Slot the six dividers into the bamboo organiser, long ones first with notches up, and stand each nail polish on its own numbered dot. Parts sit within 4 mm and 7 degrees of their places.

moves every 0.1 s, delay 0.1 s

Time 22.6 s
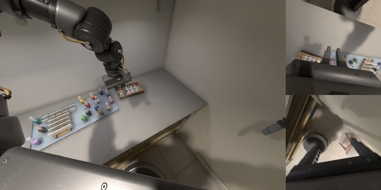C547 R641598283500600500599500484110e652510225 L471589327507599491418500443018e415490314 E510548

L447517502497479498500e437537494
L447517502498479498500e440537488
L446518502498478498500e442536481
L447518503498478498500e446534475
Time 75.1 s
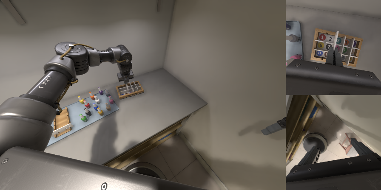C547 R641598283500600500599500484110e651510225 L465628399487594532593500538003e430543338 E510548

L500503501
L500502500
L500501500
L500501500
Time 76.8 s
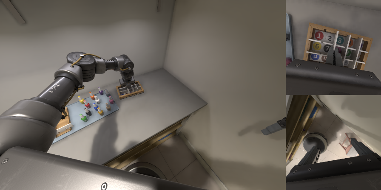C547 R641597283500600500599500484110e651510225 L465642399487594532592500538003e434553338 E510548

L500503500
hold
hold
L500502499500500500515
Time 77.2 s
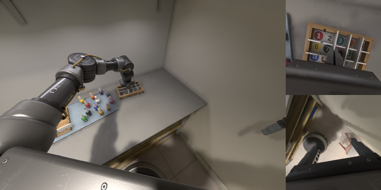C547 R641597283500600500599500484110e651510225 L465643399487594532592500538003e435554338 E510548

hold
hold
hold
L500498500
L500491500
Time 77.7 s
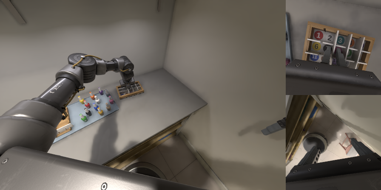C547 R641597283500600500599500484110e651510225 L465643399487594532592500538018e434554338 E510548

L498482499500501500500
L493473493500503500500
L485469485500505500500
L474475474500509500500
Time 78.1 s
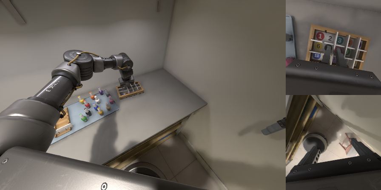C547 R641598283500600500599500484110e651510225 L464637398487594532593500537018e431550338 E510548

L464484466499513500500e439482488
L459493461499516500500e434486482
L459497460499517500500
L459500459499517500500
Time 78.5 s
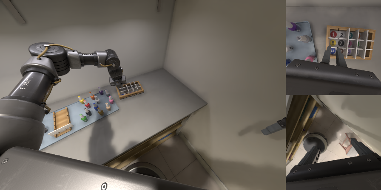C547 R641597283500600500599500484110e651510225 L451629385493594534598500521018e408542333 E510548

L460500460499517500500
L459500459499518500500
L460500460500518499500
L459500459500518499500
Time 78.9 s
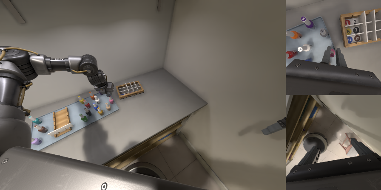C547 R641597283500600500599500484110e651510225 L435628368501594534600501496018e383541321 E510548

L459500459499518500500
L459500459499518500500e453504445
L461500460500518500500
L461499460500518500500
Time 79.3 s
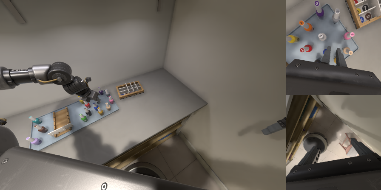C547 R641597283500600500599500484110e651510225 L418628351510594533595500470018e361544300 E510548

L460499460499519500500
L459500460499518500500
L459500460500518500500
L459500459500518500500
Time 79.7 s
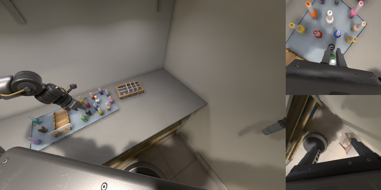C547 R641597283500600500599500484110e651510225 L401628335519594529584500446018e347549273 E510548

L460499459500517500500
L460500460500516501500
L462500462500515501500
L470500469499512500500e501501464
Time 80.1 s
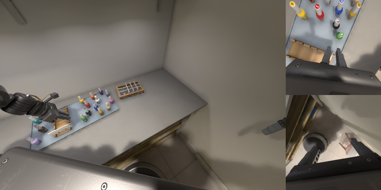C547 R641597283500600500599500484110e651510225 L384627318525594524569500427018e342555246 E510548

L478500478499509500500e501493477
L486500487500506501500e500490488
L493501494e499493496
L498500499500501500500
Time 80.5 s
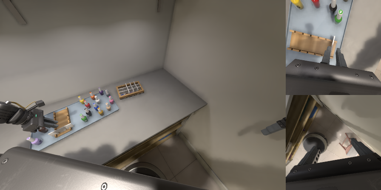C547 R641598283500600500599500484110e652510225 L374628307528594520558500419018e343554235 E510548

L499501500
L500502500
hold
hold
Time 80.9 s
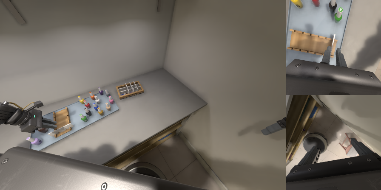C547 R641597283500600500599500484110e651510225 L374628307528594520557500418018e342553234 E510548

hold
L499509500
L498519501
L498530501
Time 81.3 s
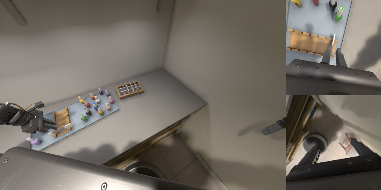C547 R641598283500600500599500484110e651510225 L373631307528594520557500418018e342553235 E510548

L498533501
L498526500
L499514500
L500505500
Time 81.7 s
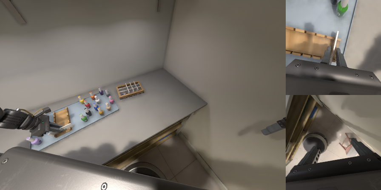C547 R641597283500600500599500484110e652510225 L373643307528594520557500418018e342553238 E510548

hold
L500500500
L500500500500500500482
hold
hold
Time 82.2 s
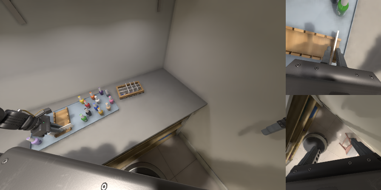C547 R641597283500600500599500484110e651510225 L373643307528594520557500418018e342553238 E510548

hold
L500500500
hold
L500499500
L500491500
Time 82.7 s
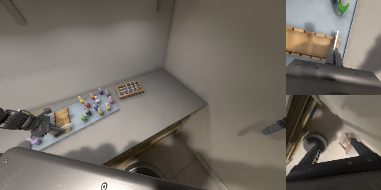C547 R641598283500600500599500484110e651510225 L373643307528594520557500418003e342553238 E510548

L500481500e500503495
L502466502
L506456506500498500500
L515456515499494500500
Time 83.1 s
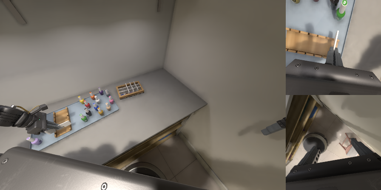C547 R641598283500600500599500484110e652510225 L373633308528594520558501418003e342554236 E510548

L526463527499490500500
L534477536500486500500
L539488541500483500500
L541495543500482500500
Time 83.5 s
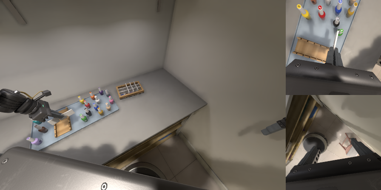C547 R641598283500600500599500484110e651510225 L384620319524594524570500429003e342551245 E510548

L541498543500481500500
L540500542500481500500
L540499542501480500500
L540499542501480500500
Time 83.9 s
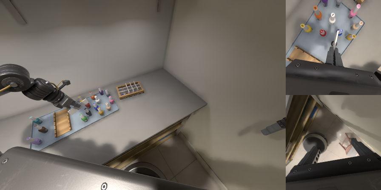C547 R641598283500600500599500484110e651510225 L401620337517594529587500450003e346549271 E510548

L539499541500480500500
Re500501500 L540499542500480500500e538493562
L540500541500480500500e544486559
L540499541501480500500e548481554
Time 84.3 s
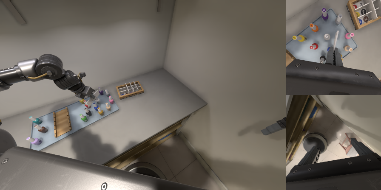C547 R641597283501600500599499484110e652510225 L418619355508594533597500477003e359547298 E510548

L539499541501480500500e554476550
L539499540501481500500e558478545
L539499541500481500500e561480540
L539500541500481500500e562489535
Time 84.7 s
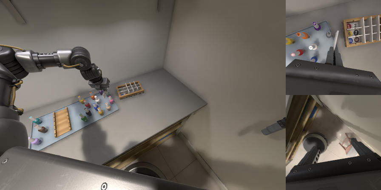C547 R641597283500600500599500484110e651510225 L434619372498594534600500504003e381538319 E510548

L539502541501482500500e564497531
L538510539501483500500
L535517536500485500500
L525521526500489500500
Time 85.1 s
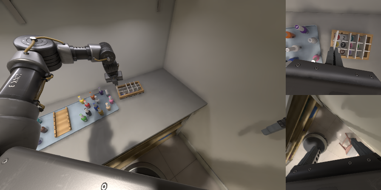C547 R641597283500600500599500484110e651510225 L450621389490594532595500530003e407536333 E510548

L515521516501494500500
L506515507501497500500
L501509502
L500504500
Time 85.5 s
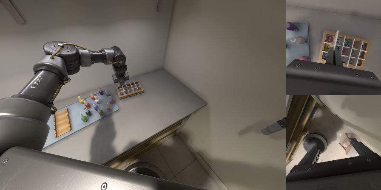C547 R641597283500600500599500484110e651510225 L456629395487594532592500538003e422542337 E510548

L500503500
L500502500
hold
hold
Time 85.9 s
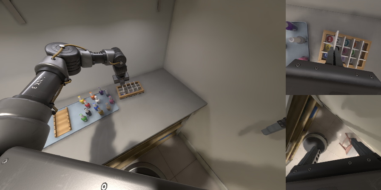C547 R641597283500600500599500484110e651510225 L456630395487594532592500538003e422543337 E510548

hold
hold
L501507499
L501514499
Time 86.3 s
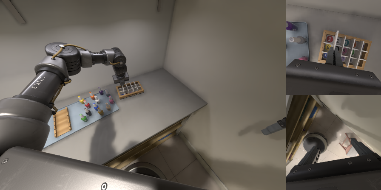C547 R641597283500600500599500484110e651510225 L456630395487594532592500538003e422543337 E510548

L501516499
L500514499
L500513499
L500513500
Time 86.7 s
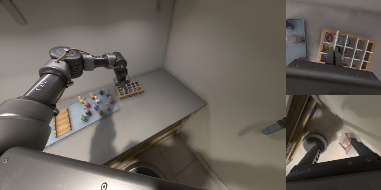C547 R641597283500600500599500484110e651510225 L456637395487594532592500538003e423547337 E510548

L500512500
L500513499
L500510500
L500507500
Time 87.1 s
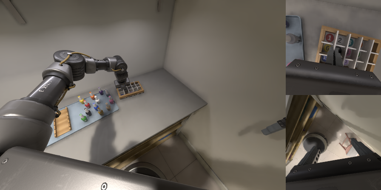C547 R641597283500600500599500484110e651510225 L456641395487594532592500538003e423551337 E510548

hold
hold
hold
L500500500
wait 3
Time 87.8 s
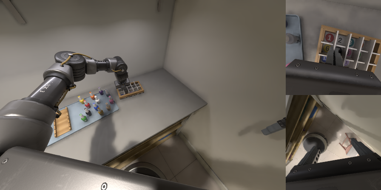C547 R641597283500600500599500484110e651510225 L456642395487594532592500538003e424552337 E510548

L500500500500500500515
hold
hold
hold
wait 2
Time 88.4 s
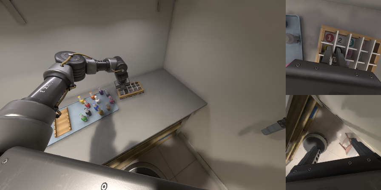C547 R641597283500600500599500484110e651510225 L456642395487594532592500538018e424552337 E510548

hold
L499494500
L499487499
L495478496500502500500
L488471492500504500512
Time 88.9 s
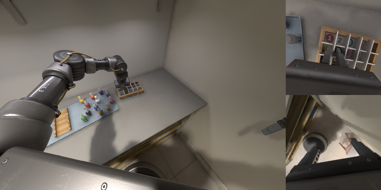C547 R641597283500600500599500484110e651510225 L456640395487594532593500538018e423550337 E510548

L475473485501509500500
L463480478502514500500
L456490474502517500500
L455495473502518500500
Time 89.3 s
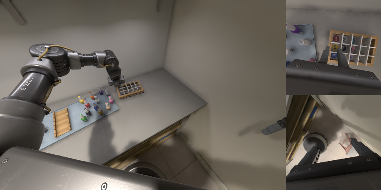C547 R641598283500600500599500484110e651510225 L447630389491593535596500526030e407543333 E510548

L456498473501519500500
L458499473501519500500
L458499473502519500500e445499459
L458499473502519500500e447502454
